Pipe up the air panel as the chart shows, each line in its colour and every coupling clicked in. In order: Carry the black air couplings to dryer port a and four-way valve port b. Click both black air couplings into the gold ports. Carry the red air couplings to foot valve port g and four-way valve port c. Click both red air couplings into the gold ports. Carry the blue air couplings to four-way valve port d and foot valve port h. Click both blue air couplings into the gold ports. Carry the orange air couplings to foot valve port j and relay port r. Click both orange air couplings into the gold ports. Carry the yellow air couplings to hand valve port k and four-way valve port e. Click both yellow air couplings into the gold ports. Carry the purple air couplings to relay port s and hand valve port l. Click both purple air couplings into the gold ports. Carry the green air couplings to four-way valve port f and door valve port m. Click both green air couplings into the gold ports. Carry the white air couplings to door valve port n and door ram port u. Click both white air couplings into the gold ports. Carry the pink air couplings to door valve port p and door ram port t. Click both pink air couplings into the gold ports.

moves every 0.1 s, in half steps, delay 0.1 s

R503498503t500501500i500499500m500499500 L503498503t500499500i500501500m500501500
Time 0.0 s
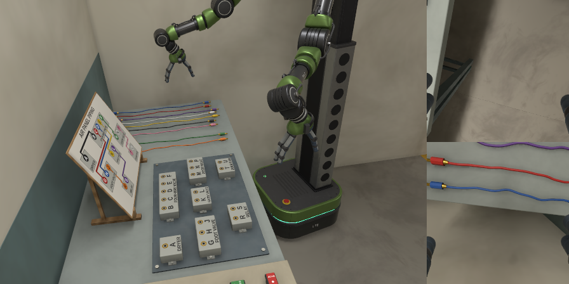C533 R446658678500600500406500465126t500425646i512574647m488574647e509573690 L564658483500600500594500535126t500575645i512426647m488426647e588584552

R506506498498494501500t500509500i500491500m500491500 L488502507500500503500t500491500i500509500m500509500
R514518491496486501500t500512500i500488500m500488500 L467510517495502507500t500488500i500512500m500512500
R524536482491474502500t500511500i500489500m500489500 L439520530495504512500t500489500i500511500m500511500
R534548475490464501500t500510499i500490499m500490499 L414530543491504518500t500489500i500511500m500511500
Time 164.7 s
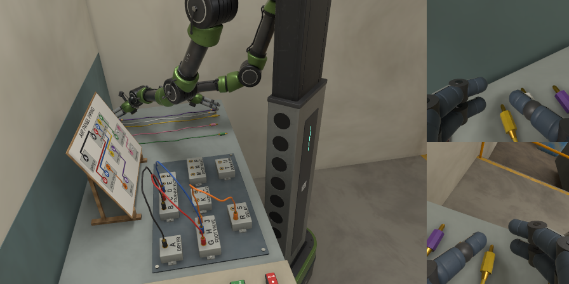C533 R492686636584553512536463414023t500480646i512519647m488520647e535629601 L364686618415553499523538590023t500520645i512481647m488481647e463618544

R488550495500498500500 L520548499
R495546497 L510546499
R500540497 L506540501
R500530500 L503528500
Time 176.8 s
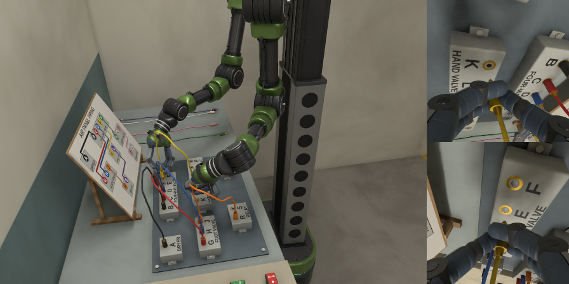C533 R441677493500585447590523537000t500491645i512499643m488515647e511629597 L476677464464585539409476467000t500510645i512501643m488486647e545631528

R500520500 L503522497497508505500
R501516502 L503518500
R501516502 L503516503
R501514502 L501512502
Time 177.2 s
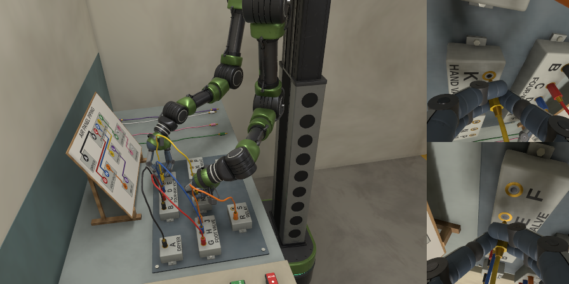C533 R441680493501585447591522536000t500491645i512499643m488515647e511629596 L476680463463584539408473471000t500510645i512501643m488486647e544631526

R501512502 L501512502
R501512502 L501512502
R501510502 L501510502
R501508504 L503510500
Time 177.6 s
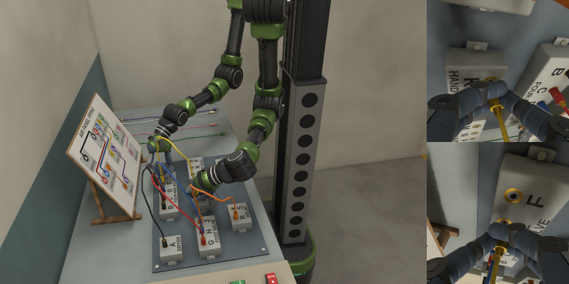C533 R441682493500585447591522536000t500491644i512499643m488515647e511629596 L476682463463584539408473472000t500510645i512501643m488486647e544631526

R502508506t500509496i500499499 L504510499t500489496i500502498m500518492
R504510505t500512494i500497498m500483492 L502510499t500487494i500504497m500519491
R506510501t500514493i500495497m500480491 L498510501t500484492i500506496m500521490
R503510497t500516491i500493496m500479490 L497510505t500482491i500507496m500522489
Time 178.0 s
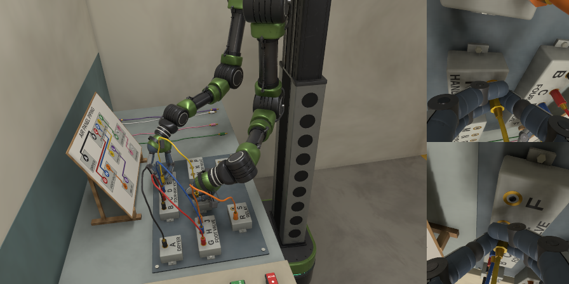C533 R441683493500585447591522536000t500492644i512499643m488515647e511629596 L476683462463584539408473471000t500510645i512502642m488487646e544631525

R502510496t500518490i500491495m500476489 L496508508t500480489i500508495m500524488
R499510498t500520489i500490495m500474488 L499508508t500479489i500508495m500526487
R497510503 L504510507
R498510504 L503510503
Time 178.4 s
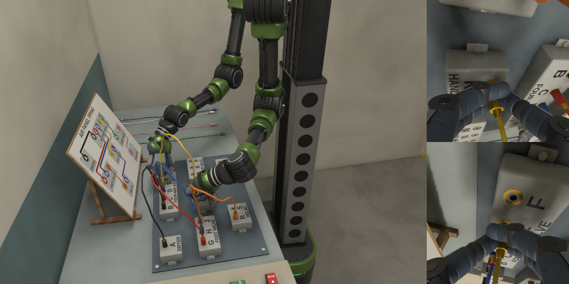C533 R441683492500585447591522536000t500492643i512497642m488515647e510628595 L476683463463584539408473471000t500508644i512503641m488487646e544631526

R501506504 L501510502
hold
hold
hold
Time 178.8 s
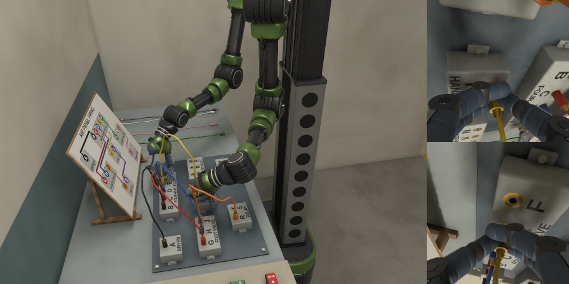C533 R441684493500585447591522536000t500493643i512497642m488515647e510629595 L476684463463584539408473472000t500508644i512503641m488486646e544631526

R501502502t500515492i500494496m500480491 L501502502t500485493i500506497m500520491
R501500502t500505498i500498499m500493498 L501498502t500495498i500502499m500507498
R501496502503498500500t500499500i500501500m500501500 L500496503499498498500t500501500i500499500m500499500
R501494502t500498500i500502500m500502500 L500492503499496496500t500502500i500498500m500498500
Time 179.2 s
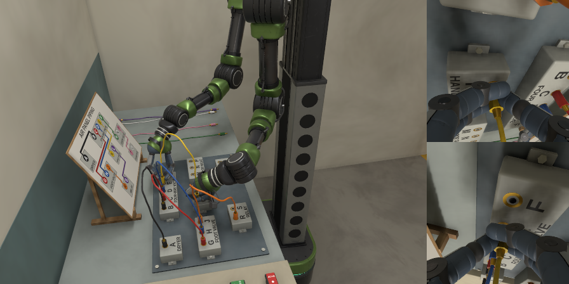C533 R441683493500585447591522536000t500492643i512497642m488515647e510629595 L476684463463584539408473472000t500509644i512503641m488486647e544631526

R504482499505496503500t500497500i500503500m500503500 L499482506499492493500t500503500i500497500m500497500
R507472496505494503500t500496500i500504500m500503500 L501472510498490491500t500504500i500496500m500497499
R509474495t500495501i500513503m500503499 L501472510t500505501i500487503m500497499
Rt500495501i500514503m500501499 Lt500505501i500486504
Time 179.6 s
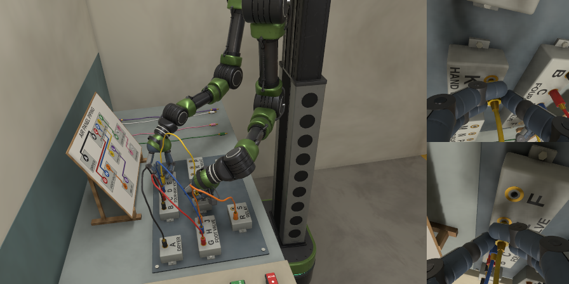C533 R441681492501586449590522539005t500488644i512501642m488519647e510629595 L476681464465586537408476468005t500513644i512500641m488482647e545631527

Rt500496501i500513503m500498499 Lt500504501i500487504m500501500
R501496502t500497501i500510503m500497500 L503496503i500491503
Rt500498501i500505502
Lt500501500
